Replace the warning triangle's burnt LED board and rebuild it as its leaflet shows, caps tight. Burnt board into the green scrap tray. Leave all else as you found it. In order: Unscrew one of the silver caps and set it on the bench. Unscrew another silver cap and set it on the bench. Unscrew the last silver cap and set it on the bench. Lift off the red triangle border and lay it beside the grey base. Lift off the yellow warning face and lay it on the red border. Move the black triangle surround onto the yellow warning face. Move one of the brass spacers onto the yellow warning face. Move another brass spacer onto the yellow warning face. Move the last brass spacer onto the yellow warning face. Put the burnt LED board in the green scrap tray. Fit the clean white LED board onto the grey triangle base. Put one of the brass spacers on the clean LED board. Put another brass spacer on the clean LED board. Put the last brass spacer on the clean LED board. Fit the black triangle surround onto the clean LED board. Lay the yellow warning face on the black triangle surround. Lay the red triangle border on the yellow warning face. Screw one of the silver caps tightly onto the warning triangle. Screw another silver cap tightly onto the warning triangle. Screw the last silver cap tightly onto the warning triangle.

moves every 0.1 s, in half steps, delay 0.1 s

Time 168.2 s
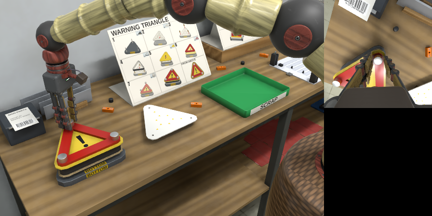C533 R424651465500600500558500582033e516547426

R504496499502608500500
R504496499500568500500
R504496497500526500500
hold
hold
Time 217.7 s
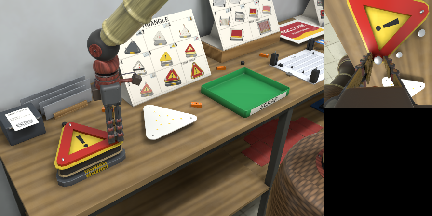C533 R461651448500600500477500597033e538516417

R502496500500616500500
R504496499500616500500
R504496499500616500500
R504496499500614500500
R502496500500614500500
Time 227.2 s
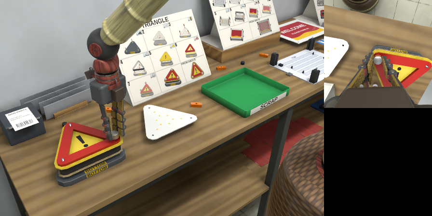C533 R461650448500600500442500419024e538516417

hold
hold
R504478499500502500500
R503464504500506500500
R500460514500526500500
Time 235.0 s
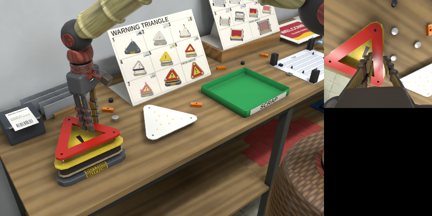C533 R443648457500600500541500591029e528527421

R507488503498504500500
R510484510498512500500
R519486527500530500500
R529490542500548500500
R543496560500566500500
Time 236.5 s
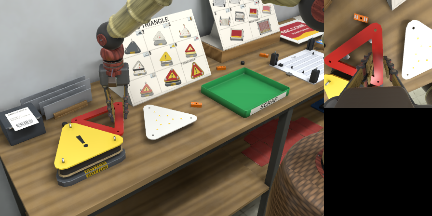C533 R461662484500600500599500510029e533532437

R504522499500500502515
R504508499
R502502500
R502498500
hold
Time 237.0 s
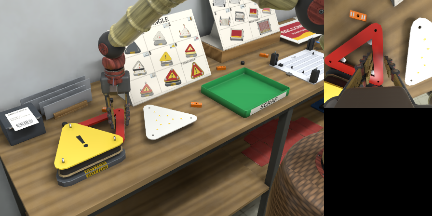C533 R461666484500600500600500510038e533534438

hold
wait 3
R502480500502502502500
R502460500503502506500
R502428498506506509500
R503410491506510513470
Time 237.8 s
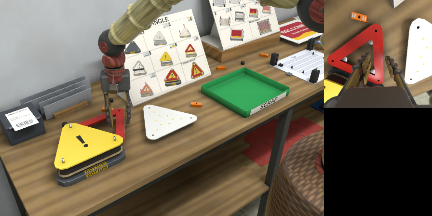C533 R460661484497600501600503509044e536529435

R498406478510516523500
R498424462514522532500
R495454446515526540500
R493480436514528544500
R493494432510528549500
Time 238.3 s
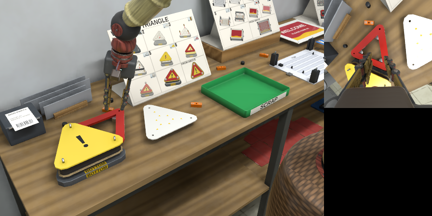C533 R459644475472595515595529492027e550510422

R493496434506526550500
R496496438502522548500
R494496440498520547500
R491496433498520545500
R491496420499522543500
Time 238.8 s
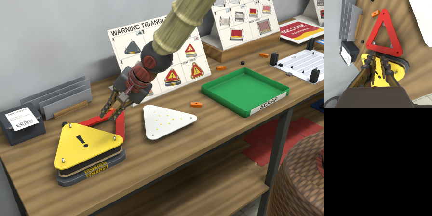C533 R457643458440575528571566475014e556508411

R494494416504528534500
R494496416507532519500
R494496418510532510500
R494500418510532510500
R495502424513530514500
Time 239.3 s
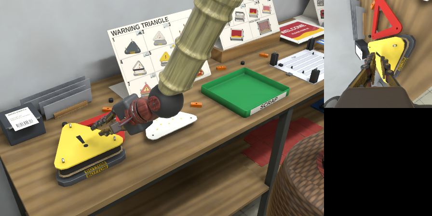C533 R454642437435559549546581464014e548511394

R496506430515530518500
R498520450517528517500
R500538474517524515500
R501542494514518512500
R502530500512512508500
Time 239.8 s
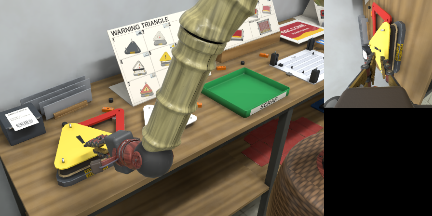C533 R453649424444542571526591467014e534526379

R502514500507506505500
hold
hold
hold
hold
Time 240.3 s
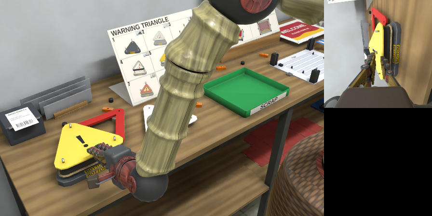C533 R453652424445537575522593470014e532530377

hold
hold
R502496500
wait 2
R502500500505500503500
R502504500510500509500
R502514502516500513500
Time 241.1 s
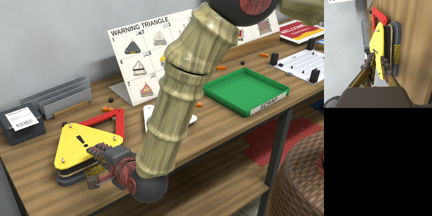C533 R453653424445534576520594473014e530532377

R500518502521500519500
R500522502526500522500
R500520500526498522500
R499516504523498518500
R496510511519500515500
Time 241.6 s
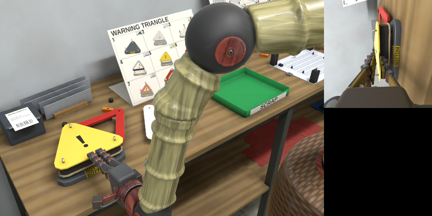C533 R452658425441508580504600493014e522552374

R492502515512500512500
R492500514507500507500
R495496509505498503500
hold
hold
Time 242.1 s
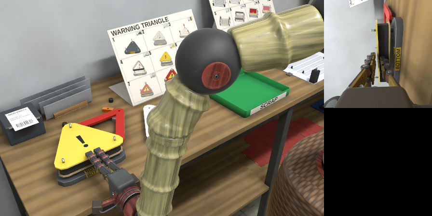C533 R450659428441500580499600500014e520559376

R504496499500500500486
hold
R502496500
hold
hold
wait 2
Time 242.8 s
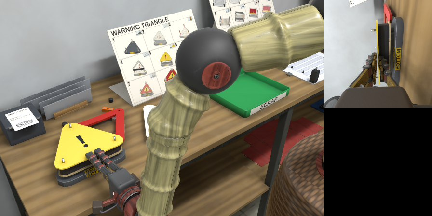C533 R450659428441500580499600500004e520559376

hold
hold
hold
hold
hold
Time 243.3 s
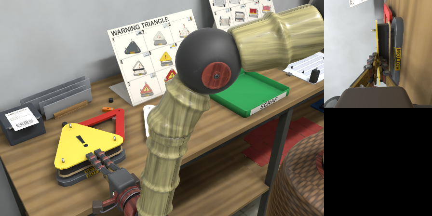C533 R450659428441500580499600500003e520559376

R502490500502500502500
R500482500503500504500
R500470500
R502460500
R504460499
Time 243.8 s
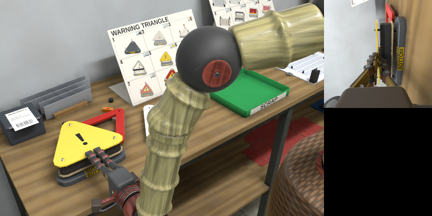C533 R450656428441498581498600500003e521556376

R504468499
R502482502
hold
R502496500
R504496499502500502500
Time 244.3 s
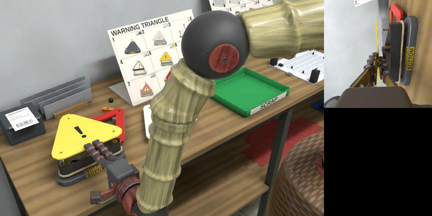C533 R450651428441498580498600500003e522552376

R504494499
hold
hold
hold
R502480500
R502464500500500500500
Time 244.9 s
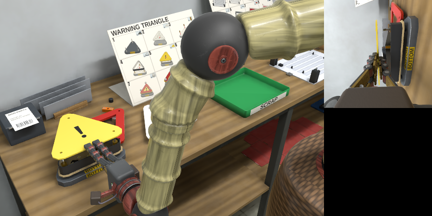C533 R450651428441498580497600501003e522553376

R505452507500498498500
R509452515497494494500
R511466527494490491500
R512480534492488487500
R513490540492486487500
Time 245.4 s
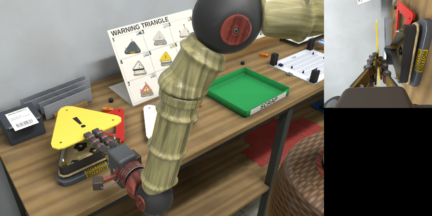C533 R451642432436504577503600498003e529538382

R515488540492484487500
R517490540492482487500
R515488540492482487500
R515488542494482489500
R515488540494480489500
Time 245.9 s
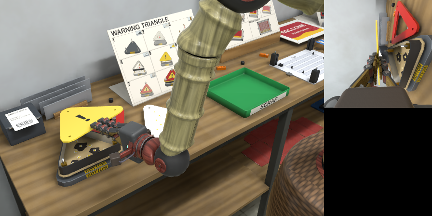C533 R454640443426518565516598491003e537527396

R515490540494480491500
R515488540495480493500
R517490540495478493500
R515488540495478493500
R515488542495478495500
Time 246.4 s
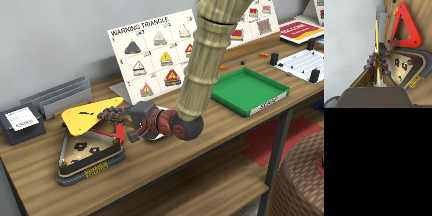C533 R458638453417528548527596490003e548519411

R515488540495478497500
R517488540496478499500
R515488540498478498500
R515488542498476500500
R515488542498476500500
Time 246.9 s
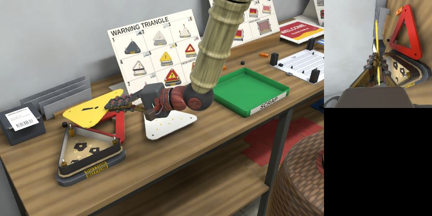C533 R461637464410532529532595493003e556517425

R515488540498478502500
R515488540499478504500
R515488540499478504500
R515486540499478506500
R515488540497478509500
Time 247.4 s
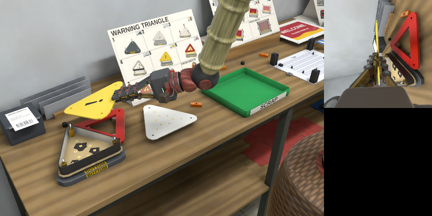C533 R465635473406532511532595498003e561518436

R515490540497478509500
R514500536499480508500
R513516530499484508500
R509546519499490506500
R506568509501496504500
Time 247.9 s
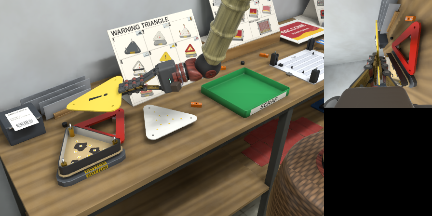C533 R468637484404525491525597502003e563528452

R504564499
R504540499
R504514499
hold
hold
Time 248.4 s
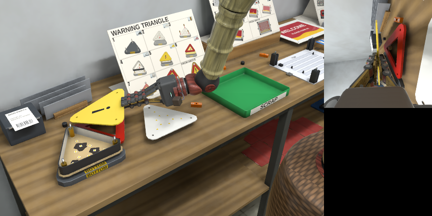C533 R469649484404525490525597503003e561536456

R502496500
R502500500
R502512500498498502500
R504522499
R504528499
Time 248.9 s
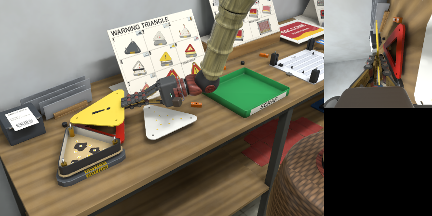C533 R468651484404524489524597502003e560539458

R504524499500500498516
R504510499501502492500
R504498501502502486500
R504498499504500485500
R504504499504500485500
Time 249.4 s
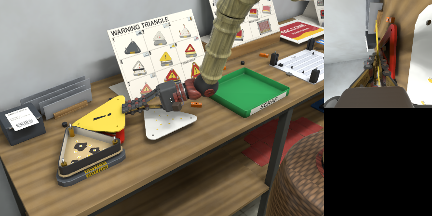C533 R469655485405531490530595503004e560538457

R504516499501500482500
R502520500502500475500
R502526498503500469500
R502526498505500467500
R504528499505500469500
